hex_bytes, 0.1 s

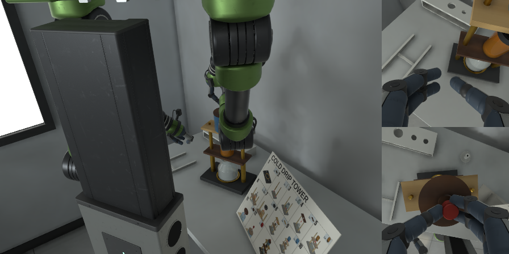R 73 585 1227, 19 98 4, 80 -13 -59, 7, tips 0 -9 141, 12 15 146, -12 15 146. L -97 719 1186, 28 82 50, 88 0 -48, 12, tips 0 15 145, 12 -14 146, -12 -14 147. Base. Camera 1690, -5 48 87, 100 10 0

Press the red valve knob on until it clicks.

8038037FD800800800FF58007658548008A18488008A7848800800800800800800E69800800800800800800800800800800800800
